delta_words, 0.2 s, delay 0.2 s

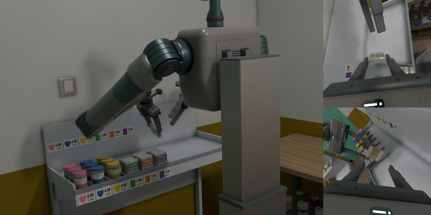R 31 437 1947, -58 67 -46, 6 60 80, 90. L -61 458 1882, 17 82 55, 66 31 -68, 66. Base. Camera 630, -1 19 98, 100 5 0

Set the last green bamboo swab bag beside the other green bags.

R right 46 up 9 near 5 tipaway 27 ccw 26 tipright 2 L left 61 down 5 near 64 tipnear 18 ccw 30 tipright 11 close 2 B500500500
